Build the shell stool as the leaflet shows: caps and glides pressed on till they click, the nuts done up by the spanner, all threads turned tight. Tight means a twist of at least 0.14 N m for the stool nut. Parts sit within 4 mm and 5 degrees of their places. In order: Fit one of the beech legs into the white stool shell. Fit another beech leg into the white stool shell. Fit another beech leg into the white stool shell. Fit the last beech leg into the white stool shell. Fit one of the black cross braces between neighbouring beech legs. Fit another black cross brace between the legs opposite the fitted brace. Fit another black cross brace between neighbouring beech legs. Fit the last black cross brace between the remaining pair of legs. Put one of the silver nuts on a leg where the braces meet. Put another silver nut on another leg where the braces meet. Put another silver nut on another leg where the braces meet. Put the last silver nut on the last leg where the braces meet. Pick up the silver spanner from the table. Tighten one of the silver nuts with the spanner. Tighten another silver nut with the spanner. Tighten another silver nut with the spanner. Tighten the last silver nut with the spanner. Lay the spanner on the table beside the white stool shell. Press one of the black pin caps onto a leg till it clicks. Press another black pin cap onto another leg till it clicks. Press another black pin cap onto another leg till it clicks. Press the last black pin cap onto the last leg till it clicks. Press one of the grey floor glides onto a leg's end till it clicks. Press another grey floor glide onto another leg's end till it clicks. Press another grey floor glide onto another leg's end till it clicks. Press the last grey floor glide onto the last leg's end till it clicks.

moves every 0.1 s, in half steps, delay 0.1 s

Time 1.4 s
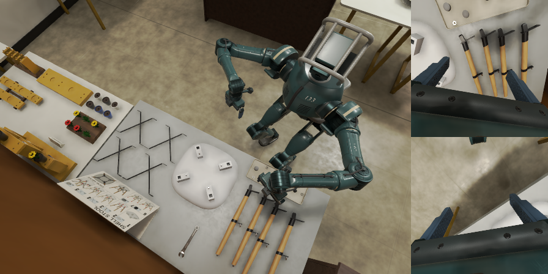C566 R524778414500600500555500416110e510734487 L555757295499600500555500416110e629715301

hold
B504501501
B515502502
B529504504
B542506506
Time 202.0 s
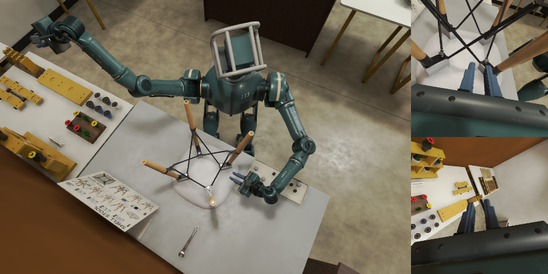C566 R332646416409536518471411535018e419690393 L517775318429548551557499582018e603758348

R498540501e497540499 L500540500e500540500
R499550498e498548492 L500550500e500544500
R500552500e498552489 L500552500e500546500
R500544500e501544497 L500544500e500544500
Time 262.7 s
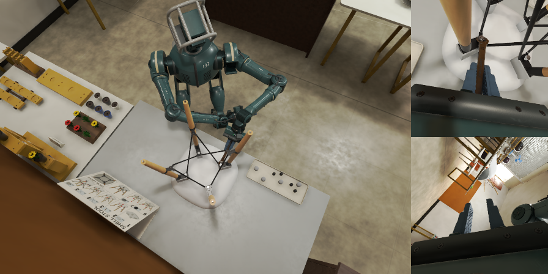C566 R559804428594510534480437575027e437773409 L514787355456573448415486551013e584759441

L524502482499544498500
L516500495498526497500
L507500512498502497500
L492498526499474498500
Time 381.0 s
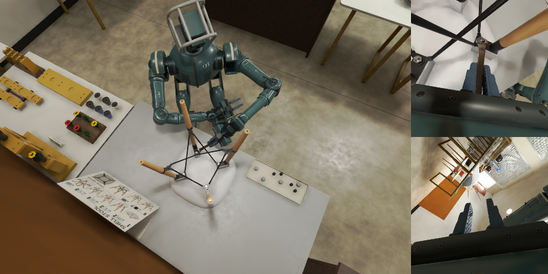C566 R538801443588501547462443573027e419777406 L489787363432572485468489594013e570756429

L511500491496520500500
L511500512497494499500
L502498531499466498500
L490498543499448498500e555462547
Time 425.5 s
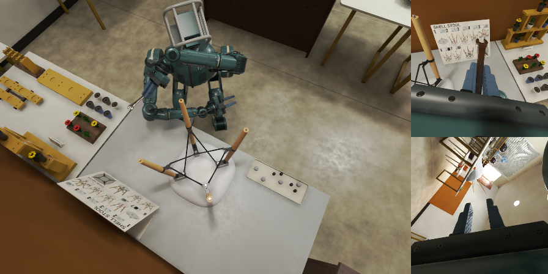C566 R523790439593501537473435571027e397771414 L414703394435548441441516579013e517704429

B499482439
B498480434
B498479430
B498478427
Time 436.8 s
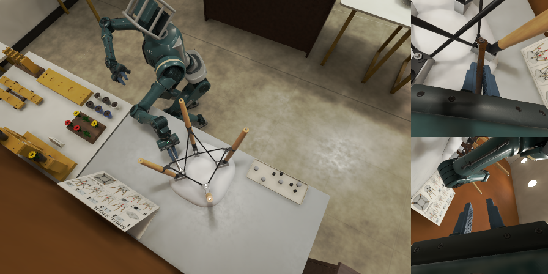C566 R360774467560485421559442556027e313765582 L444787345523572435412487455013e381789420

L524498509500532500500
L521498509500532500500
L518500508499530498500e522484474
R500500500 L509498511499518498500e505482488
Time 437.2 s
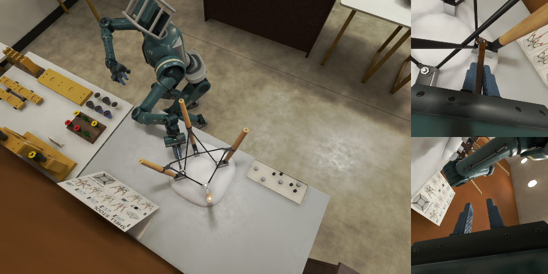C566 R360774467560485421559442556027e313765582 L448787347507572431403487477013e386786413

L494496513502502499500e482480505
L473498506502476499500
L461498492500454500500
L454500480500436500500
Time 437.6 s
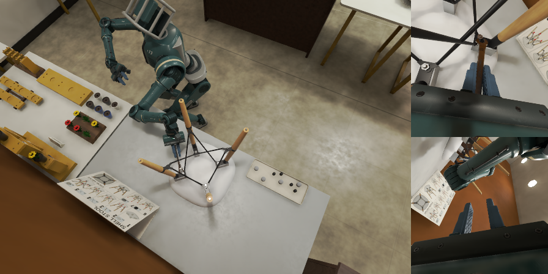C566 R360774467560485421559442556027e313765582 L444786348517572433408488463013e379785420

L452500468500426500500
L458502464499430498500e492506514
L473502465497440499500e511500487
L489502476498462501500
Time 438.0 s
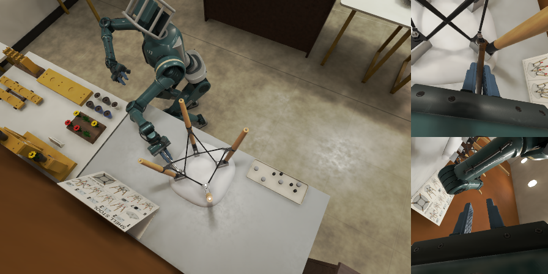C566 R360774467560485421559442556027e313765582 L435787340549572451438489423013e376786424

hold
hold
hold
L497500490500488500500
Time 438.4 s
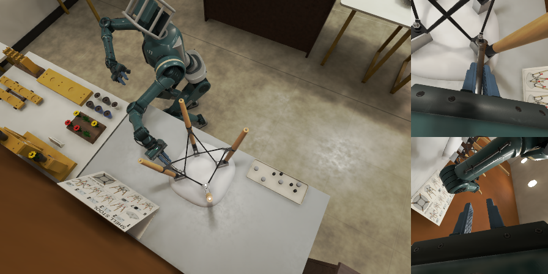C566 R360774467560485421559442556027e313765582 L435787339551572453442488419013e376786423

L492502482500476500500
L492502477500470500500
L493502476498468501500
L496500477498470501500
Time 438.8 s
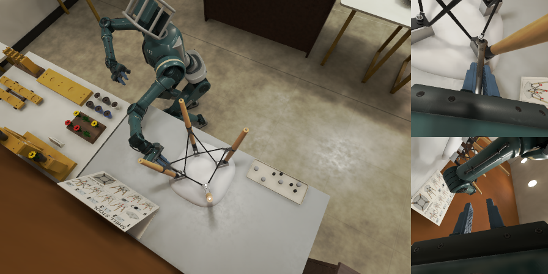C566 R360774467560485421559442556027e313765582 L433787335560573466462488408013e380782417

L499500482498476501500
L501500490498488501500
hold
L497502499499500498500
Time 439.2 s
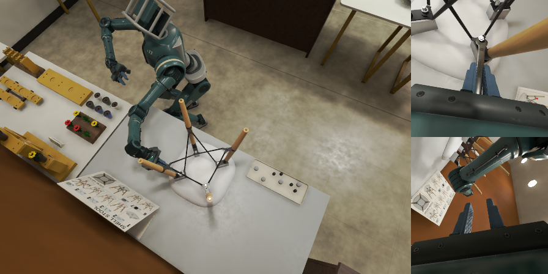C566 R360774467560485421559442556027e313765582 L433787332563573473473488404013e382780414

hold
hold
L502498496500496500500
L504498495500494500500
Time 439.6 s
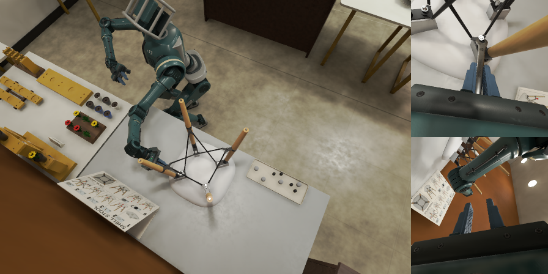C566 R360774467560485421559442556027e313765582 L433787332564572474474488404013e383780413

L506498503500504500500
L509498516500520500500
L510498526500536500500
L516496532501546502500
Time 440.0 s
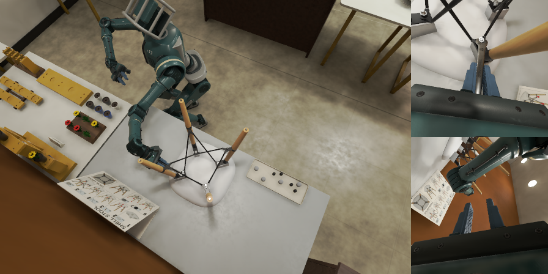C566 R360774467560485421559442556027e313765582 L435787335559572465461487409013e380782418

L519496533502550499500
L522496531501550497500e484512525
L527496531501552497500e494508513
L529498527502554496500e502498496
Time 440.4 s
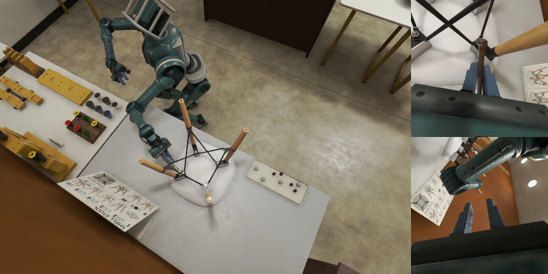C566 R360774467560485421559442556027e313765582 L440786342540572443428486432013e375785423

L531500526502554496500e512492481
L534500522502552496500
L535498517503550498500
L530498513502544496500
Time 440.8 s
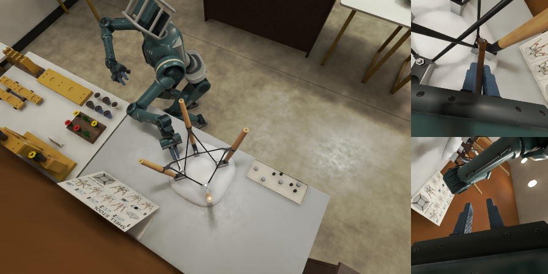C566 R360774467560485421559442556027e313765582 L446786346514572432406487467013e380781417

L515500514500526496500
L496500514501502497500
L475498505502472499500
L460498491502450499500
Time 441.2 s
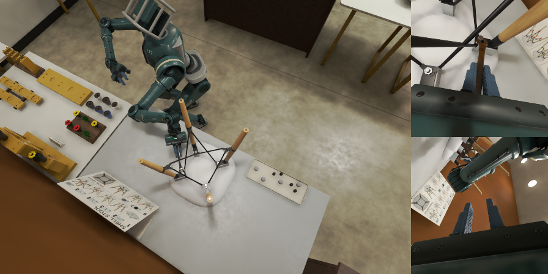C566 R360774467560485421559442556027e313765582 L446786349513573432405488470013e380781417

L451500480500436500500
L452502468499428498500e476516539
L460502463497430499500e495510512
L473504465497442499500e509500488
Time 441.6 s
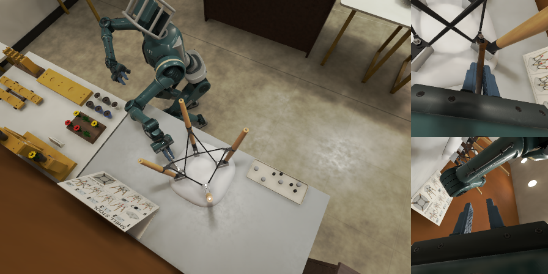C566 R360774467560485421559442556027e313765582 L436787342544572447432489428013e374784425

L487500477498466501500
hold
hold
hold
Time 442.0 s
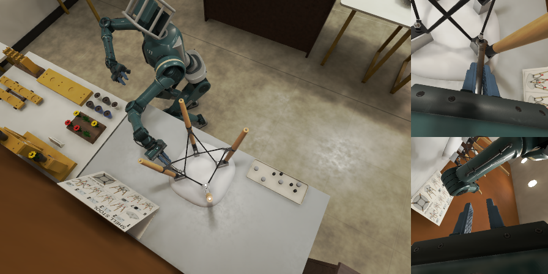C566 R360774467560485421559442556027e313765582 L435787339552572454443489418013e375784423

hold
hold
L497502490498488501500
L491502480498474501500
L490502474500468500500
